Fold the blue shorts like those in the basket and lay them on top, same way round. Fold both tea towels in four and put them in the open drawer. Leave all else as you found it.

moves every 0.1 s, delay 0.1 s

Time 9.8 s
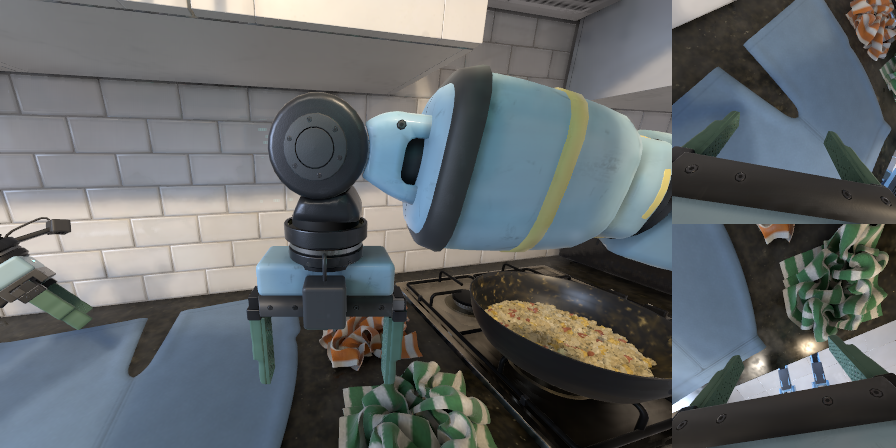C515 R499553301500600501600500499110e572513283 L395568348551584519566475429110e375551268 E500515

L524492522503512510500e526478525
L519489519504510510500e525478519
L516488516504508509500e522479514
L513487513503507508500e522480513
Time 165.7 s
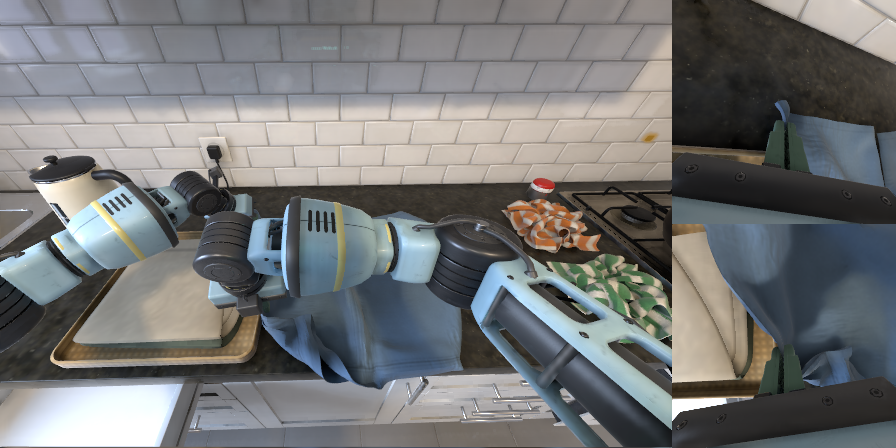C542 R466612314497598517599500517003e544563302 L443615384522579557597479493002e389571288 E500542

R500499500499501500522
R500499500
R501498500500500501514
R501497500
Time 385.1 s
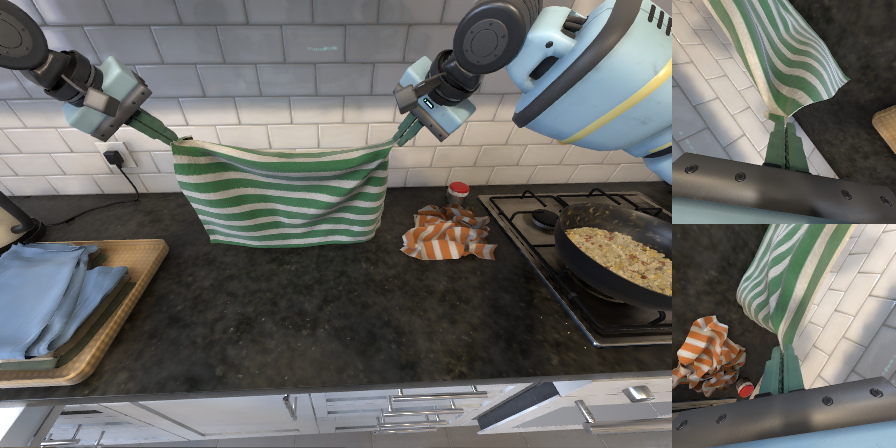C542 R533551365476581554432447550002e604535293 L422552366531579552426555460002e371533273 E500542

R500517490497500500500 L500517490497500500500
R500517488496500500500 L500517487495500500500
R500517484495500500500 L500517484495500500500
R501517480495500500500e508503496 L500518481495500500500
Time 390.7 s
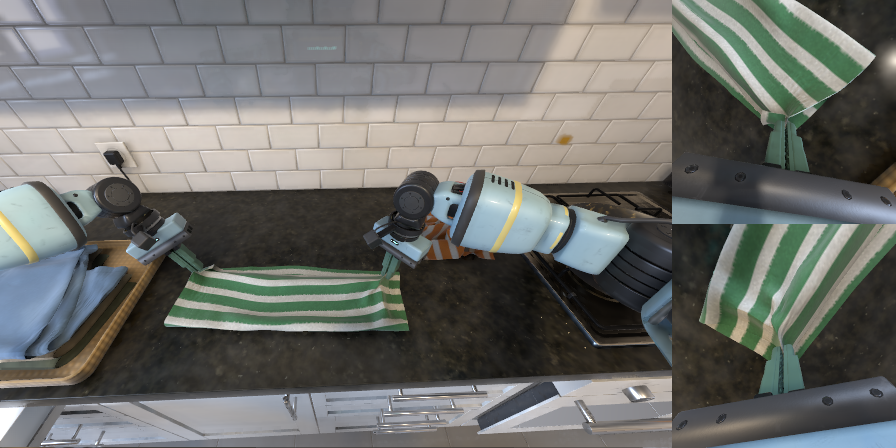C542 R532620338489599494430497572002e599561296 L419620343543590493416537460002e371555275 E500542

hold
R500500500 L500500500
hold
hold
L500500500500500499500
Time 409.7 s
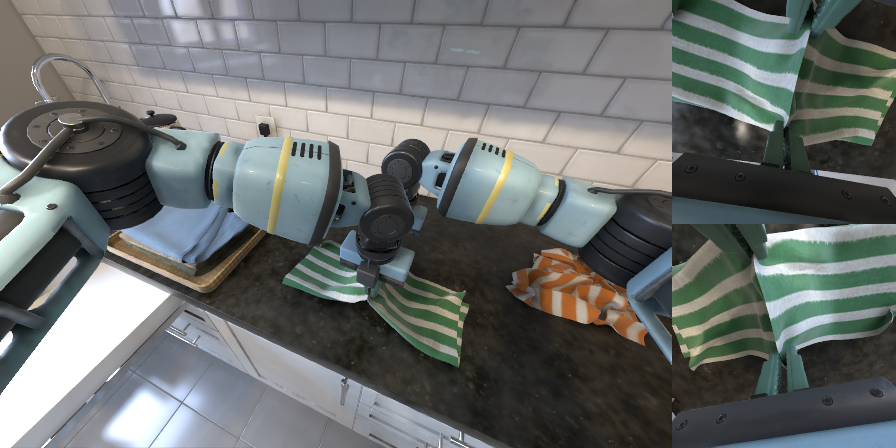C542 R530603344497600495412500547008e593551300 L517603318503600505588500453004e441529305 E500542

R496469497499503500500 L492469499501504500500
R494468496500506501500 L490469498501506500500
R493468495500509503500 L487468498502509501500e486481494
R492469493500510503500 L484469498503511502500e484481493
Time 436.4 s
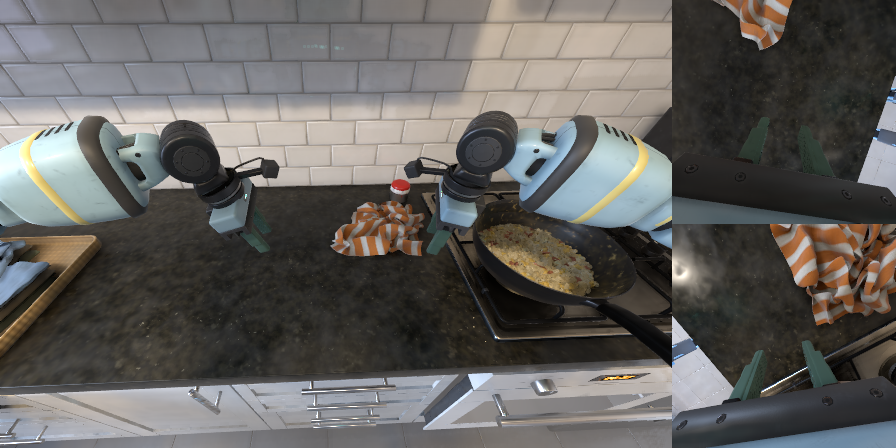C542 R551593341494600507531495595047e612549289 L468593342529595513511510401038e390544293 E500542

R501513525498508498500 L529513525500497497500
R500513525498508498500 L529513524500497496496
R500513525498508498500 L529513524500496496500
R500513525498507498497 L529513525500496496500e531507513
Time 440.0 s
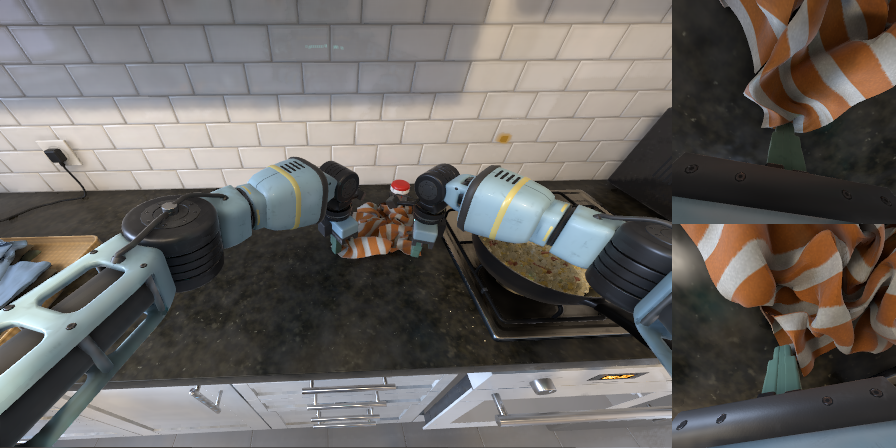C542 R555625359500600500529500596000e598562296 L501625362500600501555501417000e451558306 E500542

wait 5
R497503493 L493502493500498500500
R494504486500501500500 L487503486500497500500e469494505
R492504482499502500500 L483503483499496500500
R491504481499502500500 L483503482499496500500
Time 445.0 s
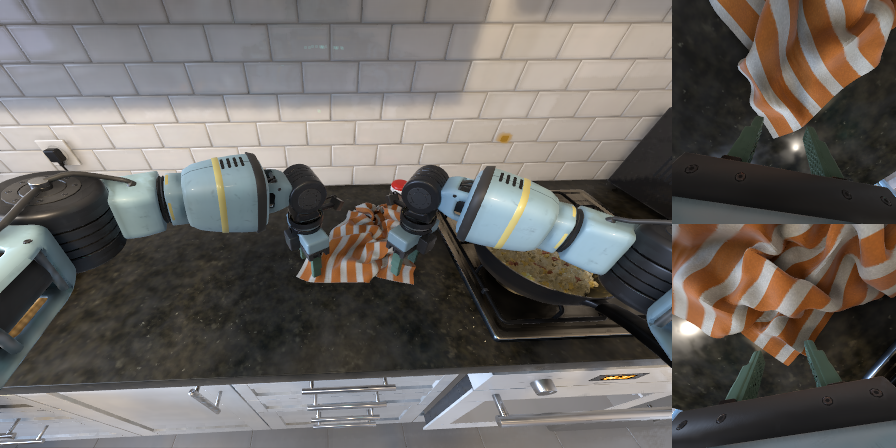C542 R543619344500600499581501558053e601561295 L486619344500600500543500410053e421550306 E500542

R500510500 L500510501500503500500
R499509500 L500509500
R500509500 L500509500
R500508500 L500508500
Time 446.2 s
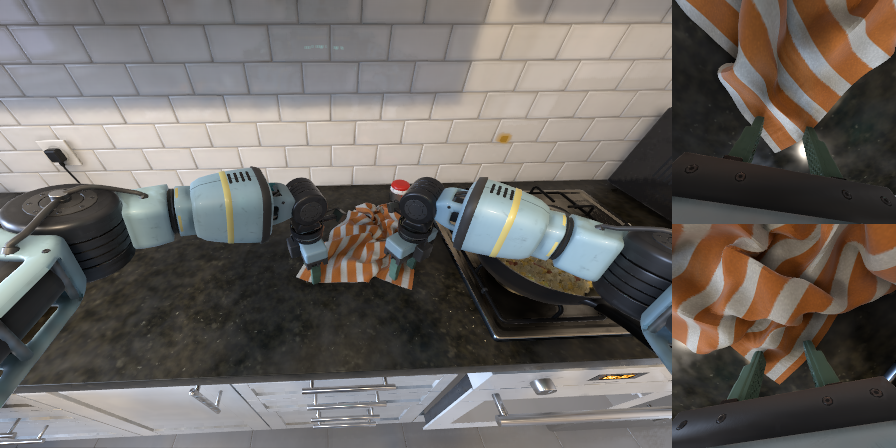C542 R543625345500600500584500555050e601564295 L486625345500600500539500408051e422553306 E500542

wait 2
R500505499499500500496 L500503500500500500494
hold
L499503500
hold
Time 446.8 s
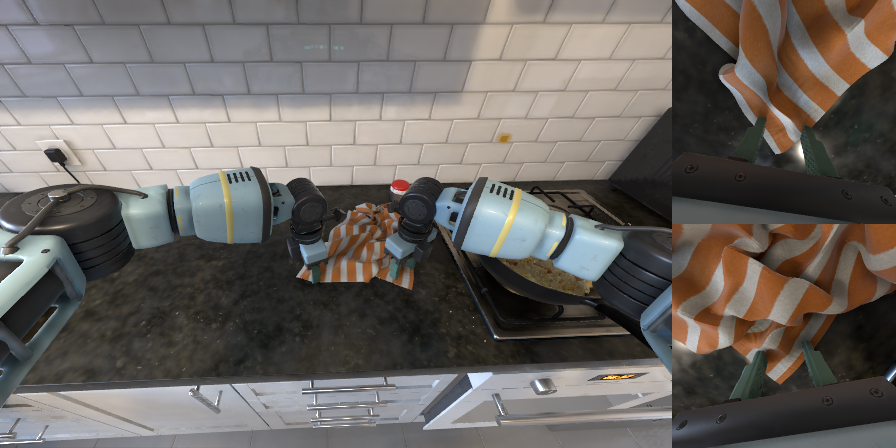C542 R543625344501600500584500555046e601564295 L486625345500600500538500408045e422553306 E500542

R500505500499499501495 L499503500499500501496
hold
R501506499 L499504500500500500500
hold
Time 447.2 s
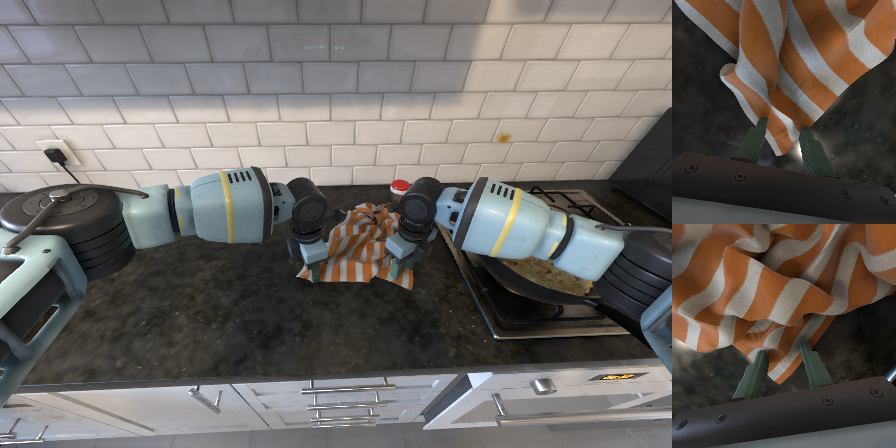C542 R543625345500600500583500555041e601564295 L486625345500600500538500408042e422553306 E500542

R500506499499500500495 L499504500500500500495
hold
hold
hold
R500506499499500500496 L499504501499500501495
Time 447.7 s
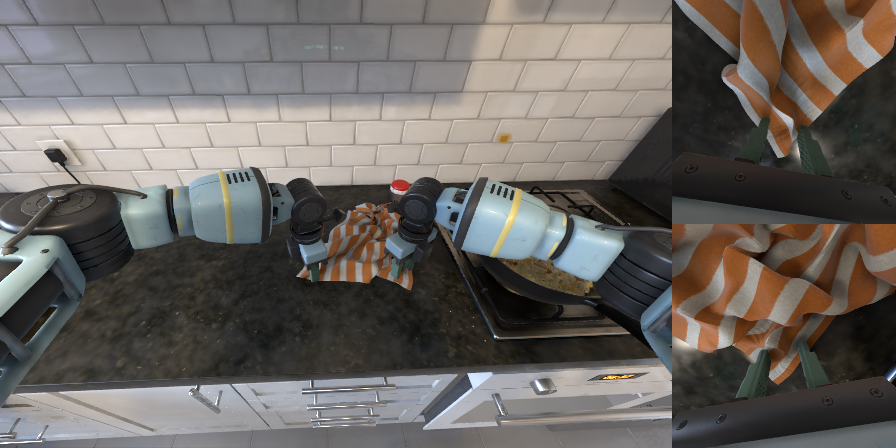C542 R543625345500600500583500555037e601564295 L486625345500600500538500408037e422553306 E500542

hold
hold
L499504500500500500500
R501507499499500500494 L499504500500500500496
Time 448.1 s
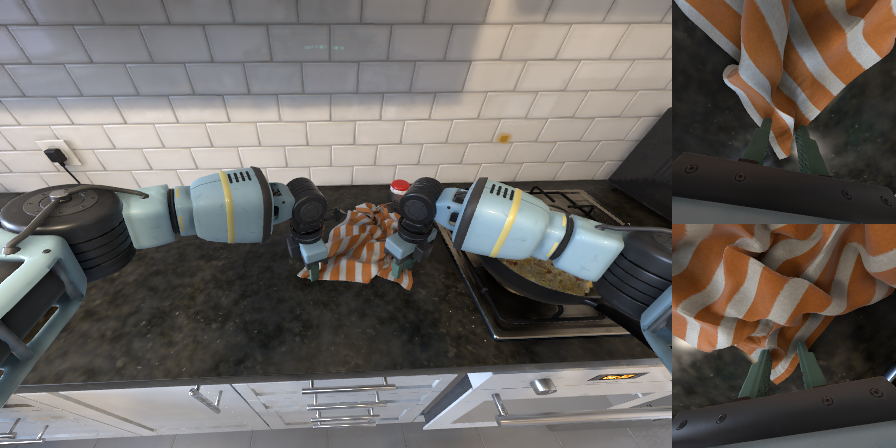C542 R543625345500600500583500555033e601564295 L486625345500600500538500408032e422553306 E500542

hold
hold
hold
R500507499499500500496 L499505500499500500495
hold
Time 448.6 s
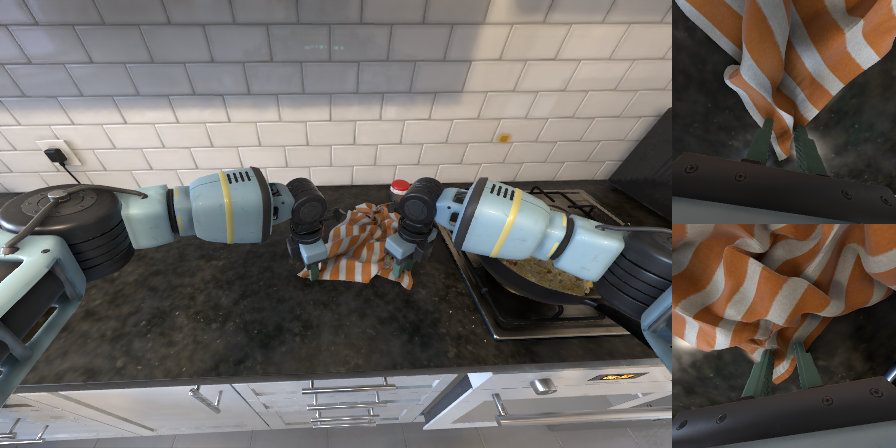C542 R543625345500600500583500555024e601564295 L486625345500600500538500408024e422553306 E500542

hold
hold
R501508499499500500494 L499505500500500501495
hold
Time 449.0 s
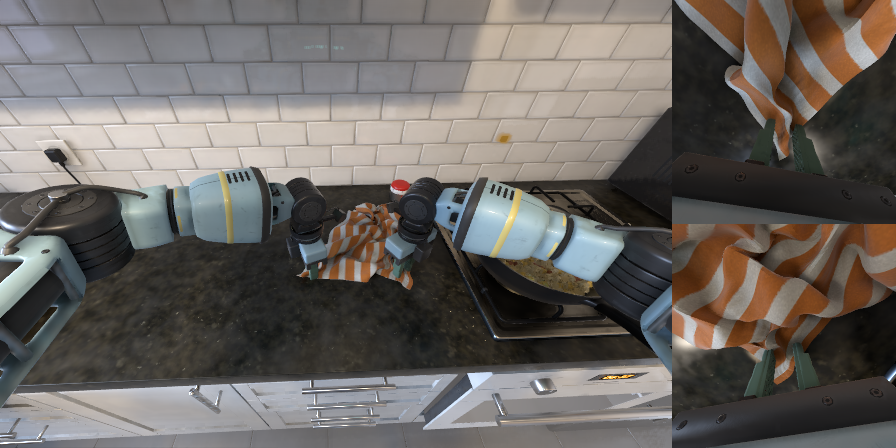C542 R543625345500600501583500555019e601564295 L486625345500600500538500408019e422553306 E500542

hold
L499505500499500500500
R501508499499500500495 L499505500499500500495
hold
hold
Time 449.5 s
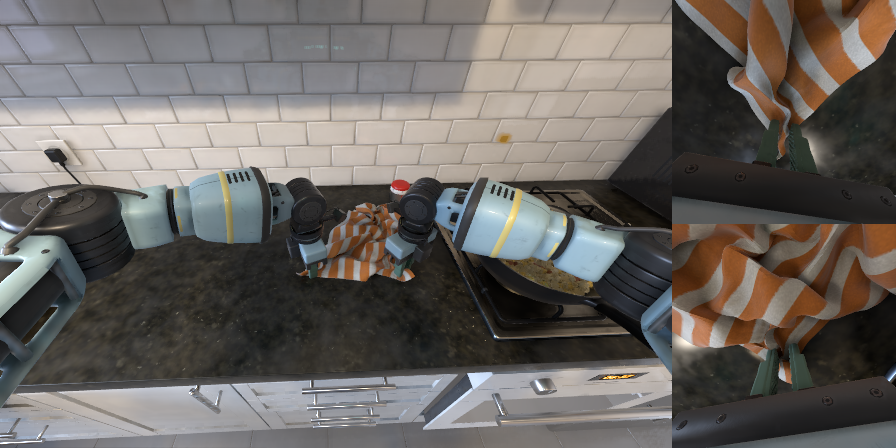C542 R543625345500600501584500555015e601564295 L486625345500600500538500408014e422553306 E500542

hold
R501508499499499500494 L500505500499500500495
hold
hold
hold
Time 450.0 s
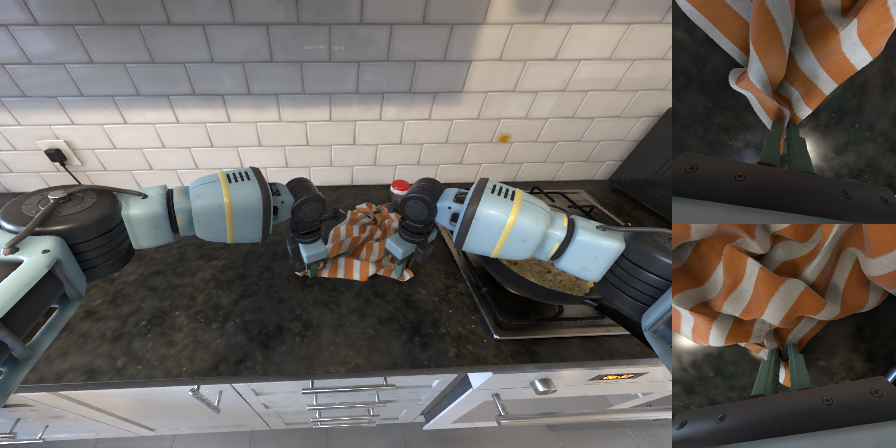C542 R543625345500600501583500556013e601564295 L486625345500600500538500408009e422553306 E500542

R501508499499500500493 L500505500500500501497
R501508499499500500493
L499505500499500500503
hold
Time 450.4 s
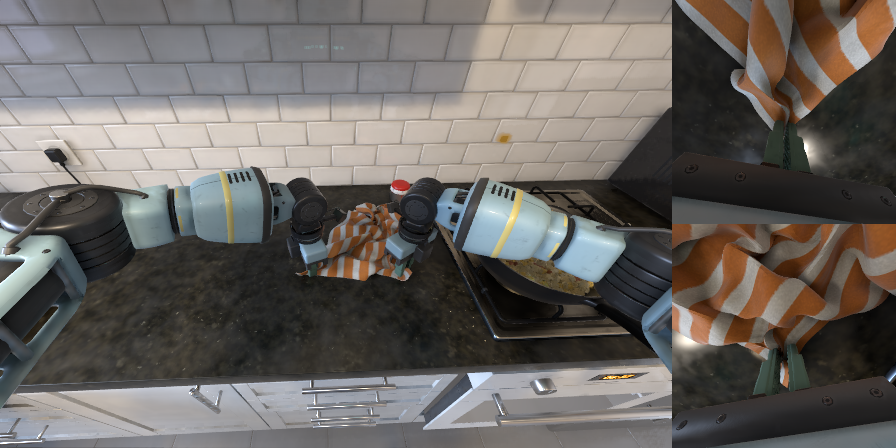C542 R543625345500600501583500556011e601564295 L486625345500600500538500408004e422553306 E500542

R501507499499500500494 L499505500500500500495
L500504500
hold
hold
hold
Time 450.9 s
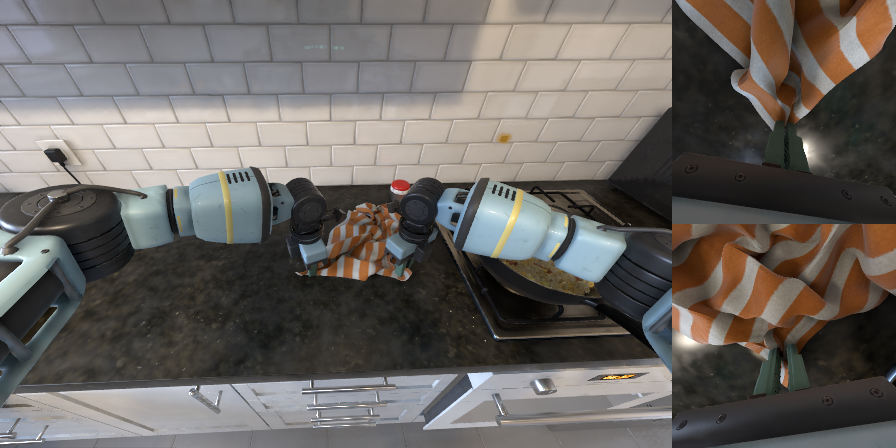C542 R543625344499600501583500555011e601564295 L486625345500600500538500408002e422553306 E500542

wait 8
R500506499498500499500 L499503500499500500500
R500504499 L499501500
R501503499 L499499499
R500501499 L499497499
R500498499 L500495499
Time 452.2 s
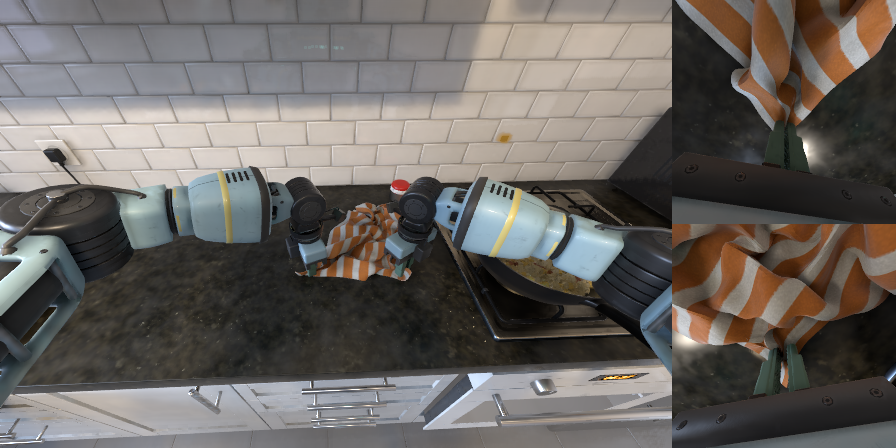C542 R543624344500600499583500555010e601564294 L485625344500600500538500408002e421553305 E500542

R499495498500499501500 L499493499499498499500
R498492497500498502500 L498492498499496499500
R496490495500498502500 L496489497500495498500
R494487493500498502500 L494487496500495498500e488490497
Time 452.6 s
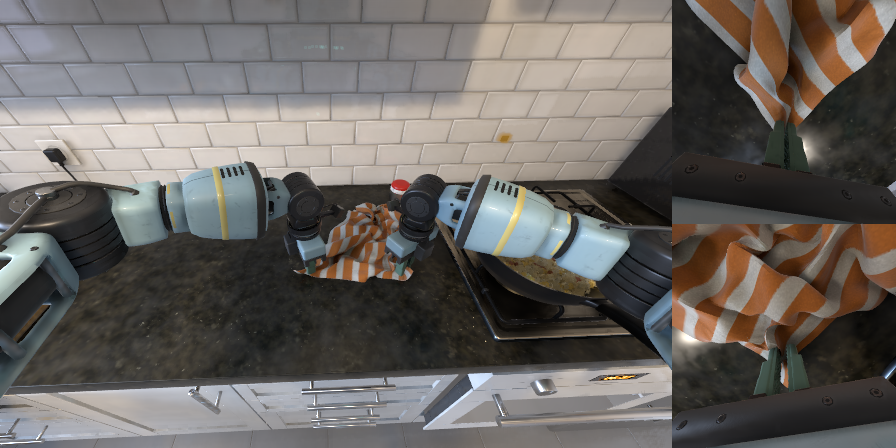C542 R542622343499600499582502557010e602562294 L485621343501600499541499409002e418551305 E500542

R494485492499498502500 L493485495499495498500
R494485493499498502500 L493485494499496498500
R496491495 L495491496
R499497498500499501500 L498498499500499499500
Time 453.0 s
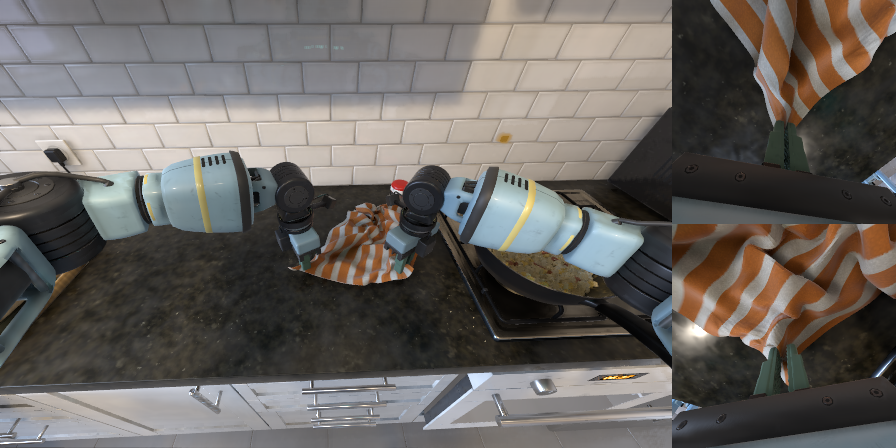C542 R540615340496600499581504559010e603560294 L482614342505600499547497412002e413547304 E500542

hold
hold
hold
hold
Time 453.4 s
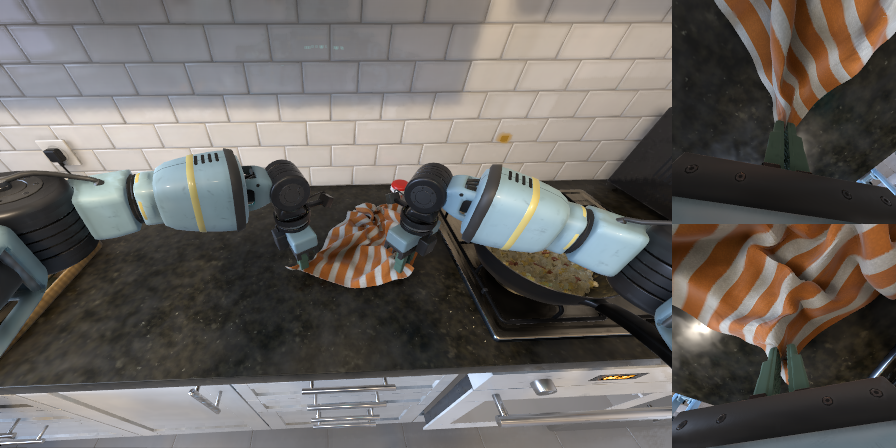C542 R540615340495600499580505559010e603561294 L482614342505600499547497412002e413548304 E500542

hold
R490497490501498501500 L490497490500498499500
R481492480502496502500e501496500 L481493479501496498500
R478488476503496503500 L477489476501495497500
R480486476502496503500 L478487477501495497500
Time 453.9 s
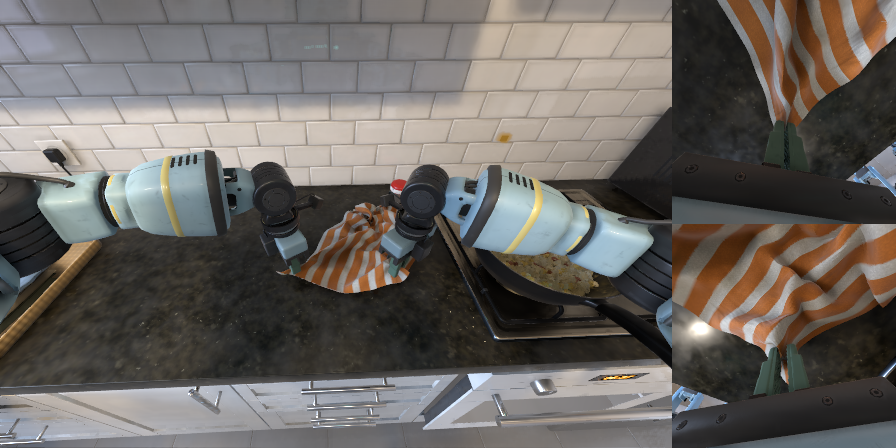C542 R533612333493600502578505563010e604559294 L475612335508600501551497414002e403546300 E500542

R483485479502496503500 L481485479501495497500
R484482482502496503500 L483483481501495497500
R486480484502496503500 L485481484501496497500
R488479485502496503500 L487479486501496497500e479489485
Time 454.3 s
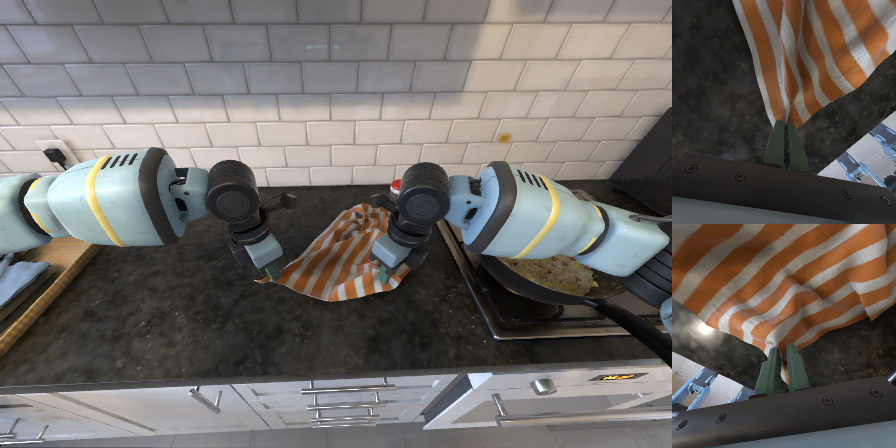C542 R526604325488599505574505567010e604557294 L467604327512599504557496418002e391543293 E500542

R491477487503497504500 L489477487502498496500e480489484
R492473489504498506500 L491474489503500494500e479490482
R492468491505499507500 L492469491504501493500
R493465491505499506500 L492465491505500494500
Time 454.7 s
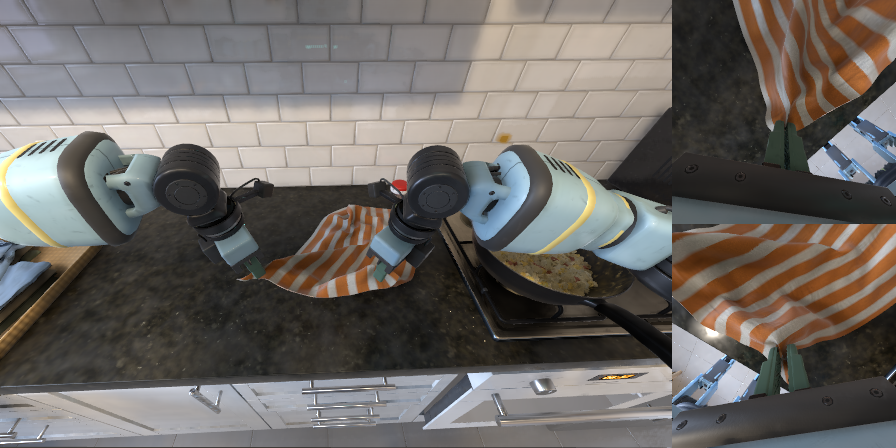C542 R522592320480597511571507570010e605553293 L463593322521597509558495418002e381539286 E500542

R494461492505499506500 L493461492505500494500
R494459492505499507500e505481498 L494459493504501493500
R494457494505499507500 L494457494504501493500
R495457495504499506500 L495457495505501494500e489487484
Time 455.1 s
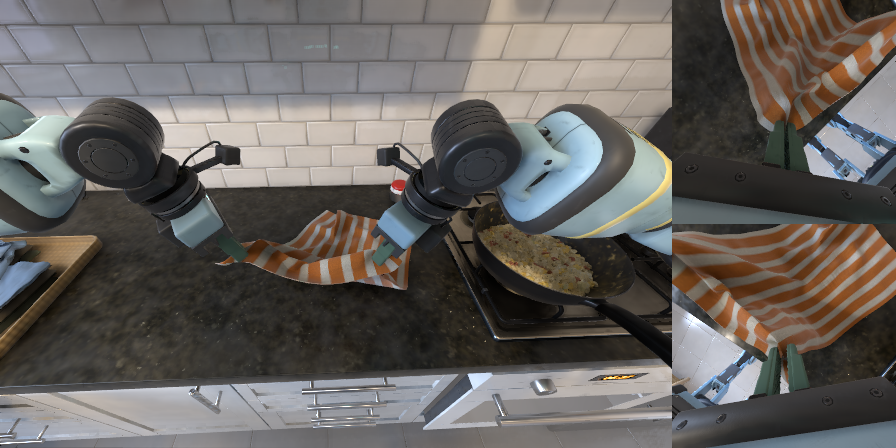C542 R519574316471594518569508572010e608545292 L460574318530594516557496418002e374534278 E500542

R496457497504499506500 L497457496505501494500e493485486
R497458498505499506500 L498458497505501494500
R498458499506498506500 L499458499505501494500
R498460500506498505500 L499459500505502494500
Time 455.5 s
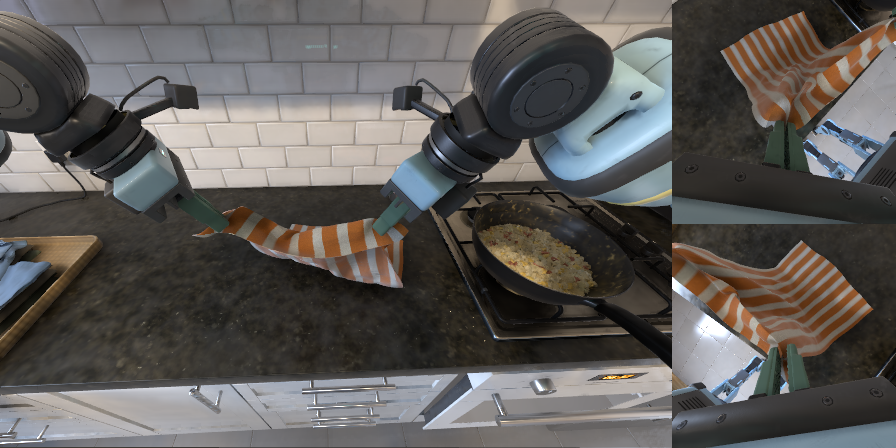C542 R518556316462589525567508574010e608538291 L459556317539589523555497416002e372530273 E500542

R499459501506498505500 L499459500506502495500
R499459501506498505500 L500459500506502495500e500487494
R499458501506498505500 L500458500506502495500
R499458500506498505500 L500458500506502495500
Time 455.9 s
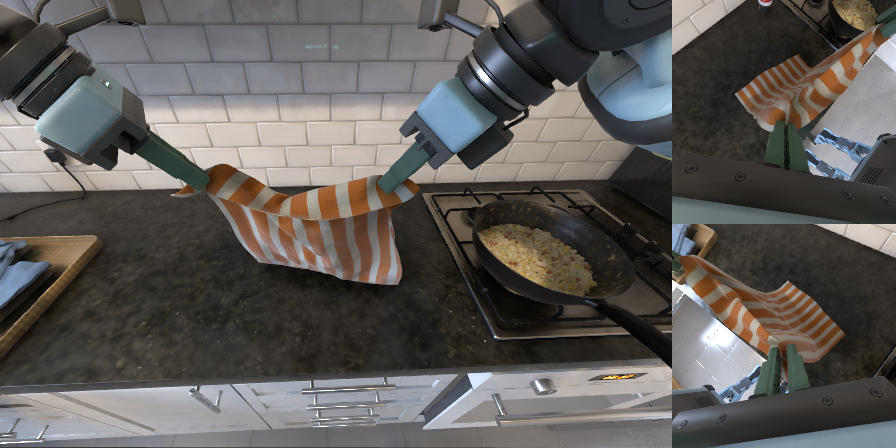C542 R518538316455584531564506576010e608531290 L459537317547584529552500415002e371525270 E500542

R499458500506498505500 L500458501506502495500
R500457500506498505500 L500458501506502495500
R500456501507498505500e498481495 L501457501506502495500
R501456501507498505500e499481494 L501456501506502495500
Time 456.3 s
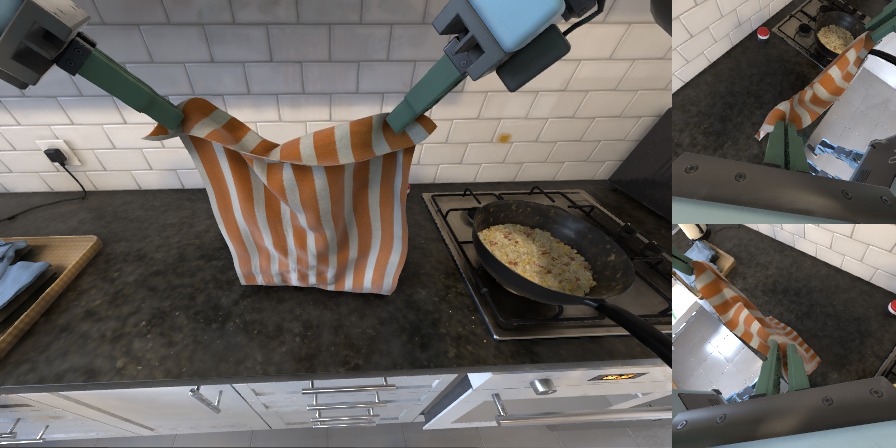C542 R518519316448577538562503579010e607524289 L459519317554577534549504413002e373520270 E500542

R501456500506498505500 L501456501507502495500e505485497
R501460501505498505500 L501460501506501495500
R501474501504499503500 L501474500504501497500
hold
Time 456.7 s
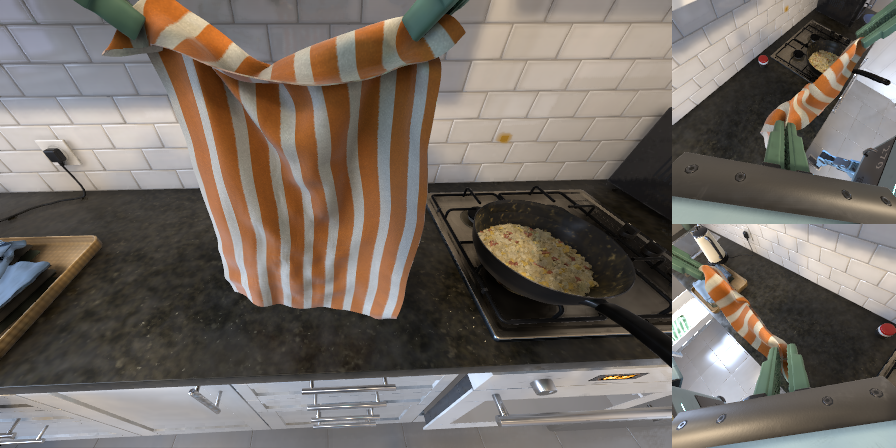C542 R518502316443570542559501580010e605517287 L459502317559571539548508412002e375515270 E500542

R500500501 L500500501
R500500500
hold
hold
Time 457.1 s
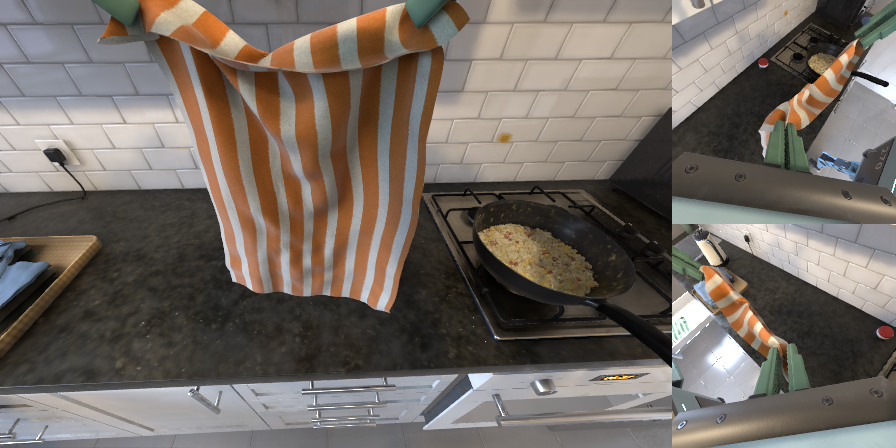C542 R518502315443570542560501580010e605517287 L459502317559570539548508412002e375515269 E500542

hold
R499499500
hold
R500500500
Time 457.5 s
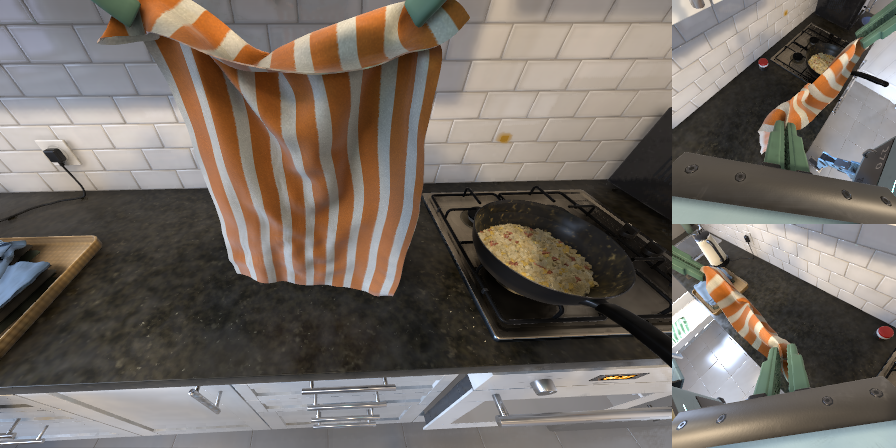C542 R518502315443570542560501580010e605517287 L459502317559571539548508412002e375515269 E500542

hold
hold
hold
hold
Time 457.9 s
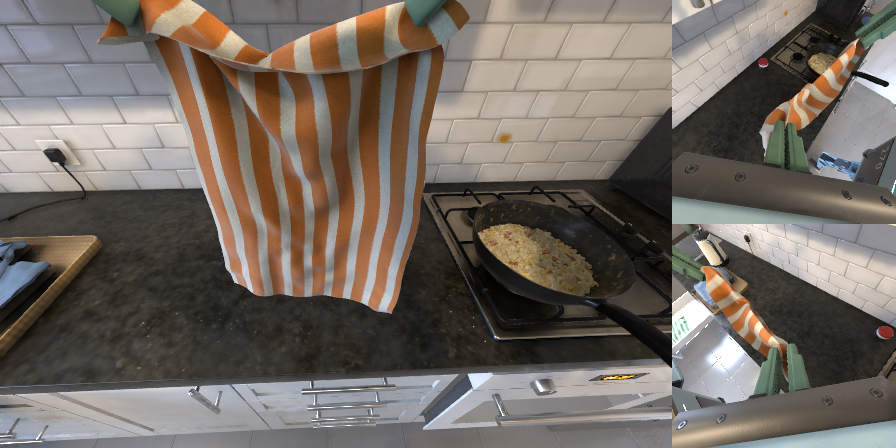C542 R518502315443570542560501580010e605517287 L459502317559571539548508412002e375515269 E500542

hold
hold
hold
hold
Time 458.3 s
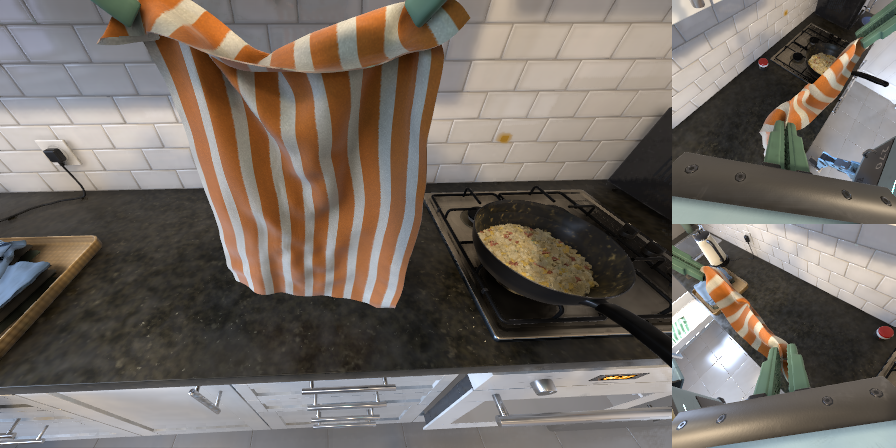C542 R518502315443570542560501580010e605517287 L459502317559571539548508412002e375515269 E500542

hold
hold
hold
hold
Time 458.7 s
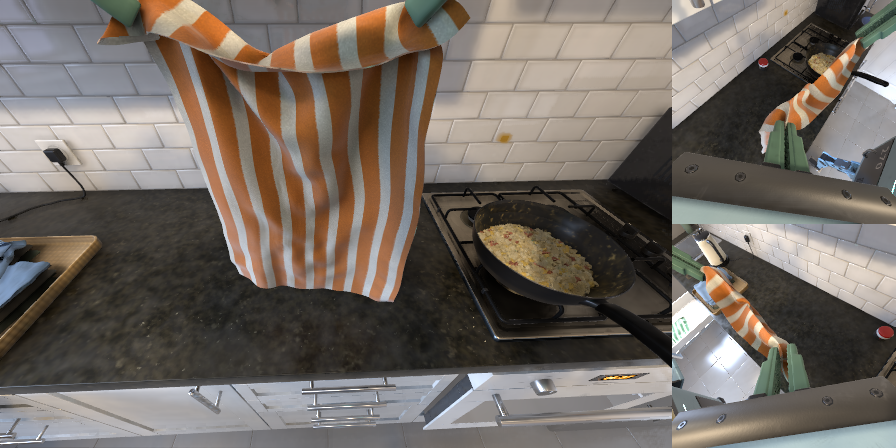C542 R518502315443570542560501580010e605517287 L459502317559571539548508412002e375515269 E500542

hold
hold
hold
hold
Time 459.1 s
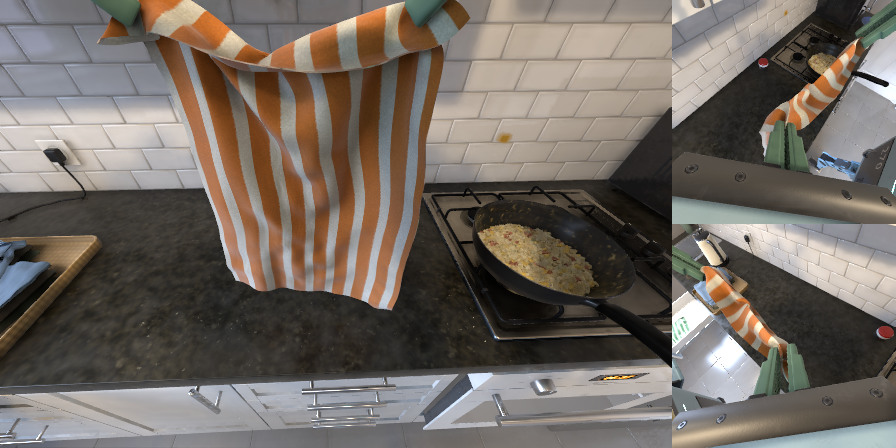C542 R518502315443570542560501580010e605517287 L459502317559571539548508412002e375515269 E500542

hold
hold
hold
hold
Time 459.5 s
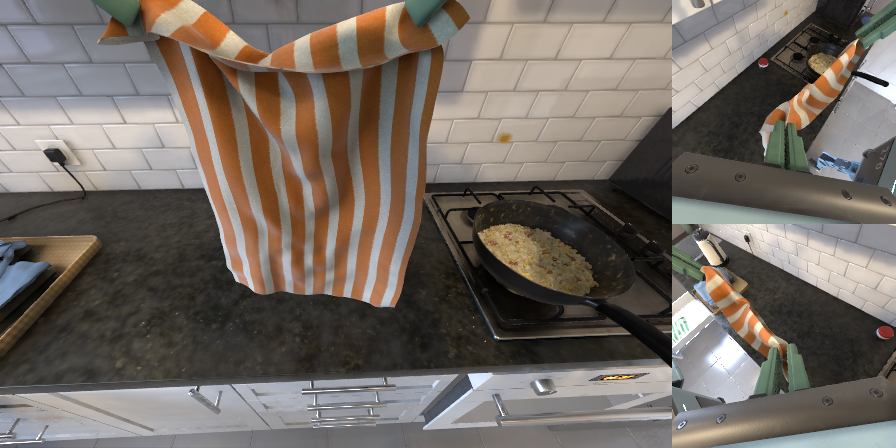C542 R518502315443570542560501580010e605517287 L459502317559571539548508412002e375515269 E500542

hold
hold
hold
hold
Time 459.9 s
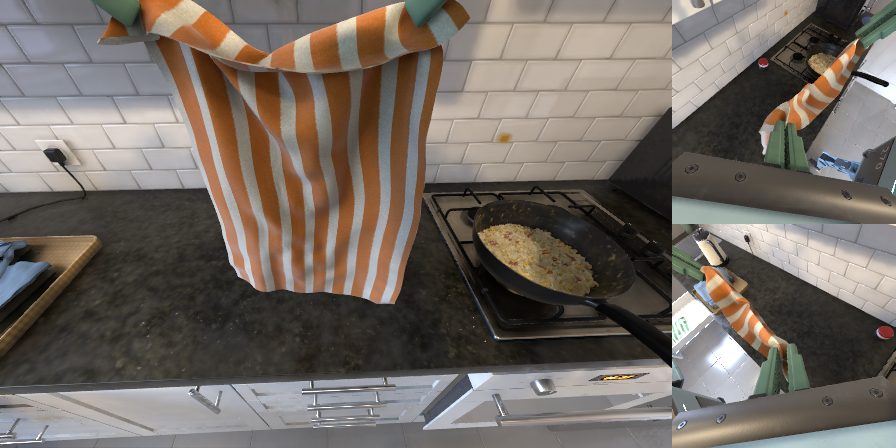C542 R518502315443570542560501580010e605517287 L459502317559571539548508412002e375515269 E500542

hold
hold
hold
hold
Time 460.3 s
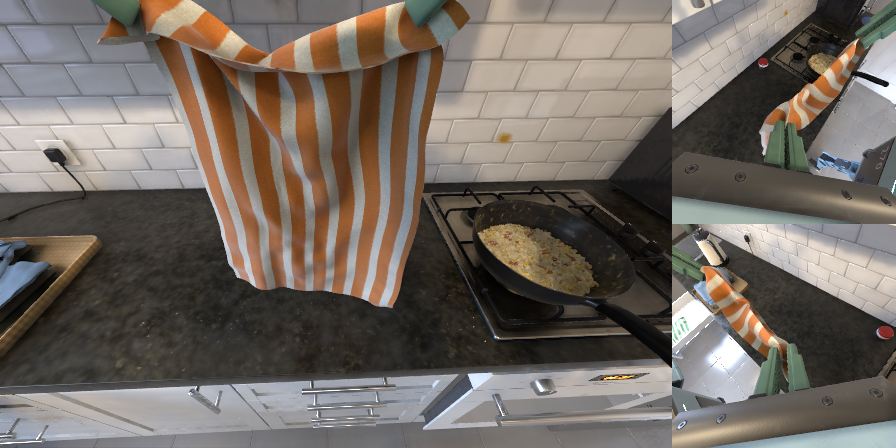C542 R518502315443570542560501580010e605517287 L459502317559571539548508412002e375515269 E500542

hold
hold
hold
hold
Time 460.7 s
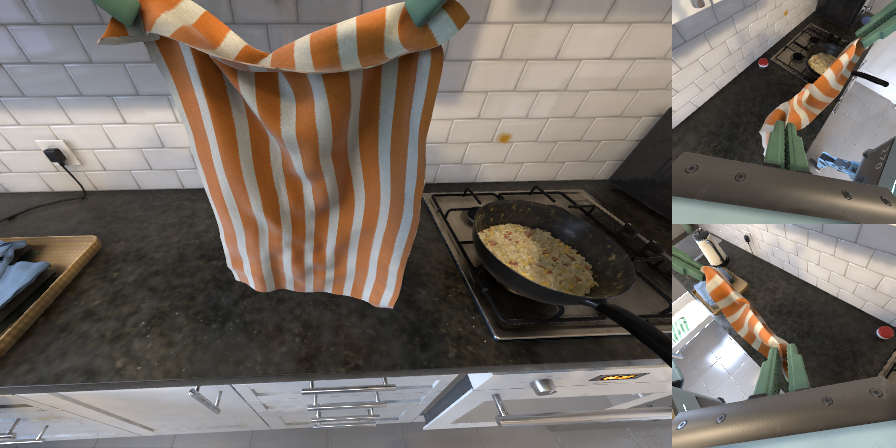C542 R518502315443570542560501580010e605517287 L459502317559571539548508412002e375515269 E500542

hold
hold
hold
hold
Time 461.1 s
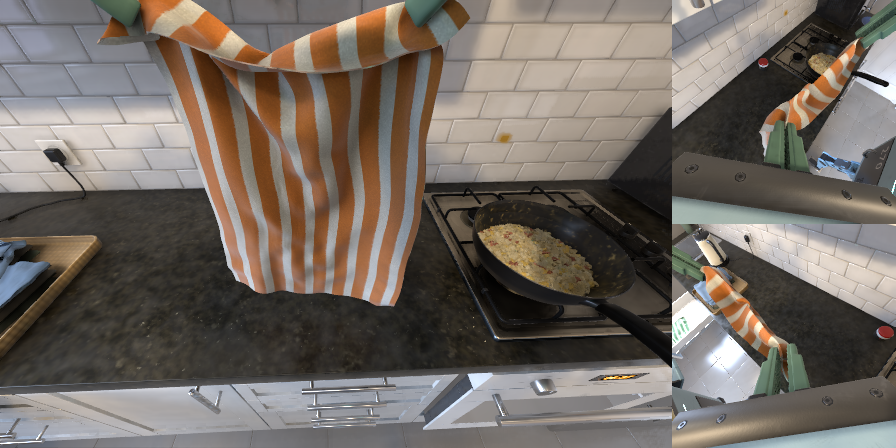C542 R518502315443570542560501580010e605517287 L459502317559571539548508412002e375515269 E500542

hold
hold
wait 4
B500503500
B500509500
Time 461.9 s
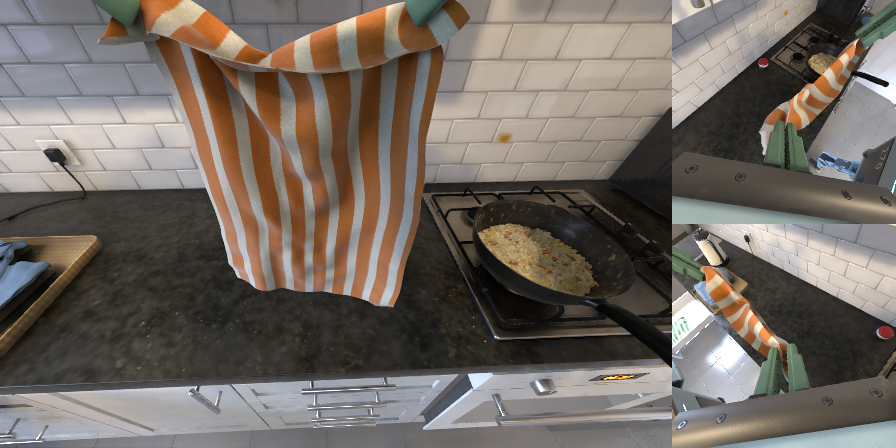C542 R518502315443570542560501580010e604517287 L459502317559571539548508412002e375515269 E500542

B500515500
B501521500
L497500500500500499500 B501526500
B501530500
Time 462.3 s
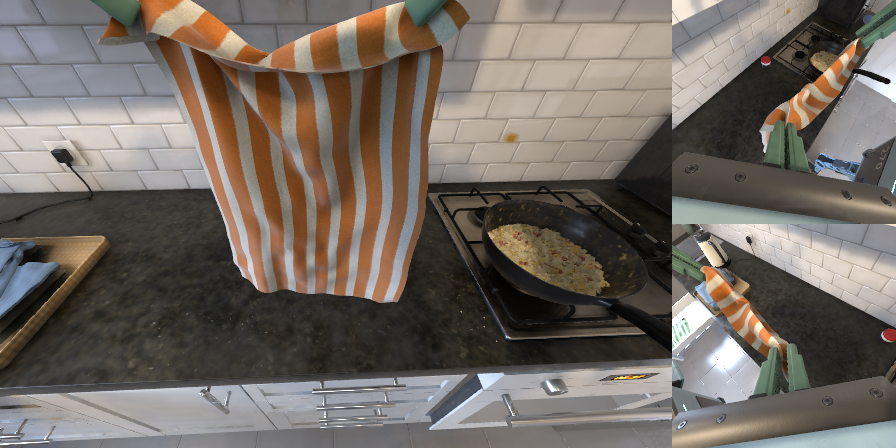C542 R518502315442570542560501580010e605517287 L459502317560570539548508412002e375515269 E500542

B501533500
B501534500
B501535500
B501534500
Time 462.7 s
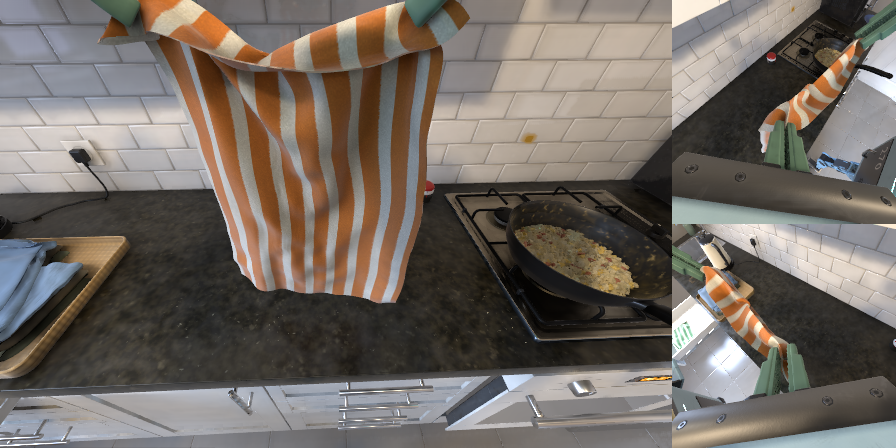C542 R518502315443570542560501580010e605517287 L459502317560570539548508412002e375515269 E500542

B500532500
B500529500
B501524500
B501519500
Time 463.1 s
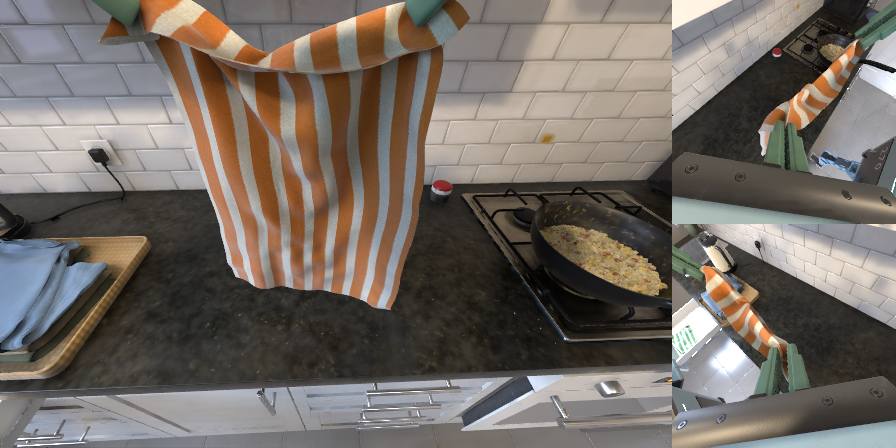C542 R518502315443570542560500580010e605517287 L459502317560570539548508412002e376515270 E500542

B500514500
R502500500 B500508499
hold
hold
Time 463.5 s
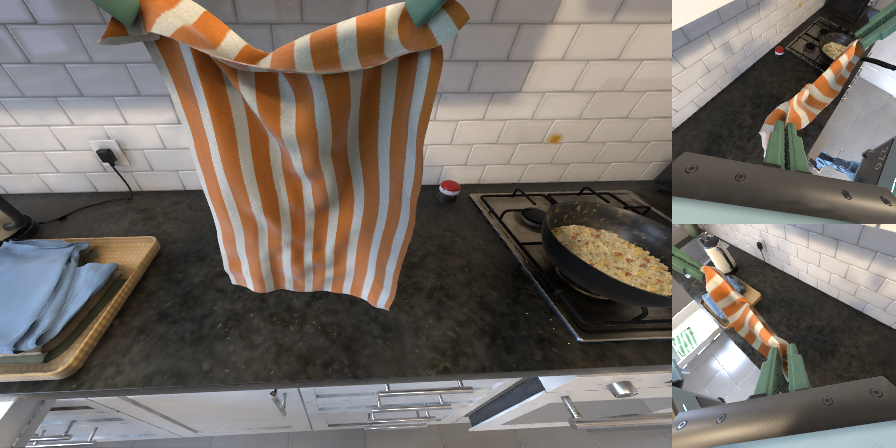C542 R518502315443570542560501580010e605517287 L459502317560570539548508412002e376515270 E500542

hold
hold
hold
hold
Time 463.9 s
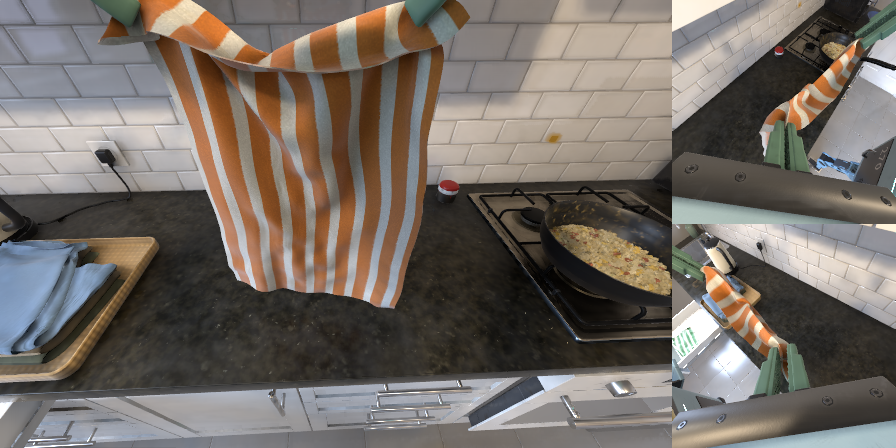C542 R518502315443570542560501580010e605517287 L459502317560570539548508412002e375515269 E500542

hold
hold
hold
hold
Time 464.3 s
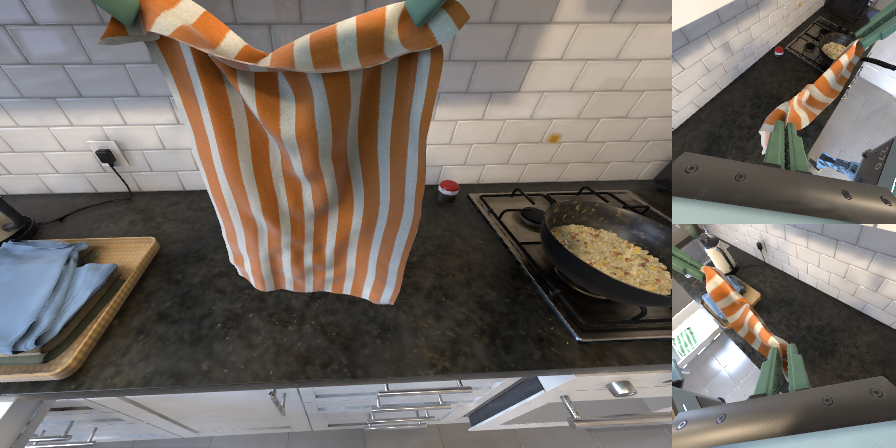C542 R518502315443570542560501580010e605517287 L459502317560570539548508412002e375515269 E500542

hold
hold
hold
hold
